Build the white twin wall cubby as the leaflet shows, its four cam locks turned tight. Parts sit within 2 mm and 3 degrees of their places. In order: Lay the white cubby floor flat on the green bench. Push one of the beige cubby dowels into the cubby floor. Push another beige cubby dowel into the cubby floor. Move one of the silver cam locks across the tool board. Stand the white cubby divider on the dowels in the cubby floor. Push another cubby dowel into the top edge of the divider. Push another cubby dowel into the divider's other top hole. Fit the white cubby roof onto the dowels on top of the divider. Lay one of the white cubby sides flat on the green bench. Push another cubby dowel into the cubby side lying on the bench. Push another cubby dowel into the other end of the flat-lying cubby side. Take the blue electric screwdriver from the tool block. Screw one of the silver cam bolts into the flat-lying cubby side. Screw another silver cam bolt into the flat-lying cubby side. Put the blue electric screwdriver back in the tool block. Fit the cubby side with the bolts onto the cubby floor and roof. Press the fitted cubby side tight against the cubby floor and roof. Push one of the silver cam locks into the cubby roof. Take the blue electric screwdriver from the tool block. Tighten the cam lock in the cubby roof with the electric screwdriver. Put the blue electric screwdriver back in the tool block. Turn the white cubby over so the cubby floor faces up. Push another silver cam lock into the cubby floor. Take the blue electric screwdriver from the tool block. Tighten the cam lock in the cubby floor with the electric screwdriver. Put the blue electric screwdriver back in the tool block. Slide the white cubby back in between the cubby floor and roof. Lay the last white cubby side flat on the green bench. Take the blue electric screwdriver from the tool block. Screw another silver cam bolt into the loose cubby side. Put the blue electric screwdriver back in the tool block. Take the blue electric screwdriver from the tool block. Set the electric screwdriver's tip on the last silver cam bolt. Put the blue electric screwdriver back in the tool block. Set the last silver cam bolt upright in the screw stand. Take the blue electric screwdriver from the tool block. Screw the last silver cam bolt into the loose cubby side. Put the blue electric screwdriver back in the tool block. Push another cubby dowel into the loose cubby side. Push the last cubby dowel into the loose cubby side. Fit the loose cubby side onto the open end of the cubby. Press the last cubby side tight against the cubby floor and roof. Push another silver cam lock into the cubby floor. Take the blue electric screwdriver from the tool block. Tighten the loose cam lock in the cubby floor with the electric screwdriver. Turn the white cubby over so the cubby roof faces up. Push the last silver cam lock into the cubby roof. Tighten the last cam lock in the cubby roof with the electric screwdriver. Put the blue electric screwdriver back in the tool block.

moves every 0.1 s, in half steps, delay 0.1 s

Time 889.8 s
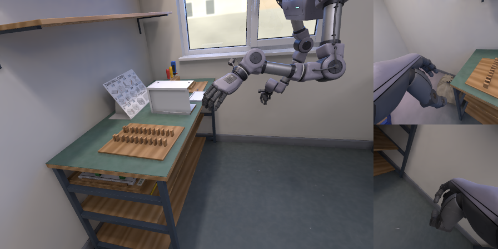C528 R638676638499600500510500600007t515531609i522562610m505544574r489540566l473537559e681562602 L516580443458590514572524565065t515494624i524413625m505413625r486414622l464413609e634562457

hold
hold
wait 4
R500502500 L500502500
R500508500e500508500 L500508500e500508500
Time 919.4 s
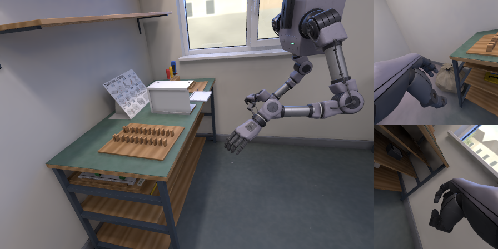C528 R615684650506592539459467585007t516531608i522562610m505544574r489540566l473538560e687600604 L540634442458590514572524565065t515494624i524413625m505413625r486414622l464413609e662597450

R537534494490536509500 L570540499
R537534494488534508500 L570540499
R538534492488534508500 L571542497
R537532494491534507500 L568540498
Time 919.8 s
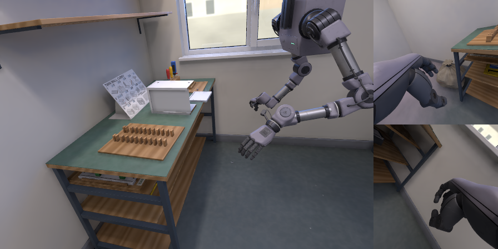C528 R624691649509595529484472595007t516531608i522562610m505544574r489540566l473538560e685601602 L556643442458590514572524565065t515494624i524413625m505413625r486414622l464413609e675591448

R537534494488534508500 L569540496
R537534494488534508500 L553532498
R539534494491534507500 L526516500
R537534494491534507500
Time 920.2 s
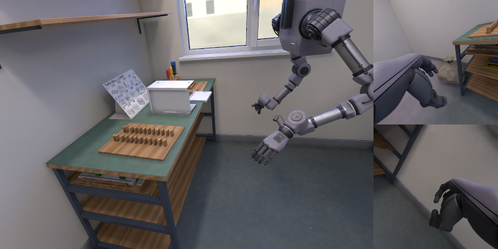C528 R632699647509598519511480597007t516531608i522562610m505544574r489540566l473538560e683602602 L568650441458590514572524565065t515494624i524413625m505413625r486414622l464413609e682586446

R535532493488534508500
R540534493488534508500
R541534495488532508500
R540534493488534508500
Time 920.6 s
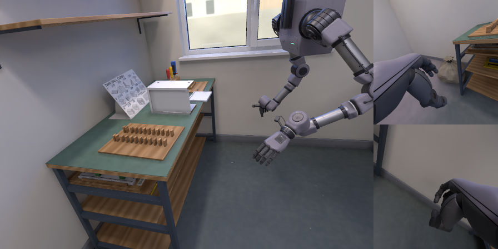C528 R640706645506599509536489593007t516531608i522562610m505544574r489540566l473538560e682602603 L568650441458590514572524565065t515494624i524413625m505413625r486414622l464413609e682586446

R540534493488534508500
R539534494489534506500
R539534494491534507500
R539534494490534509500
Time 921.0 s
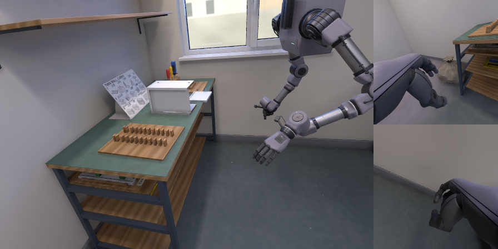C528 R649714644502600500558499581007t516531608i522562610m505544574r489540566l473538560e680603605 L568650441458590514572524565065t515494624i524413625m505413625r486414622l464413609e682586446

R540534493488534508500
R530526495491526507500
R514512497
R504502500498504499500
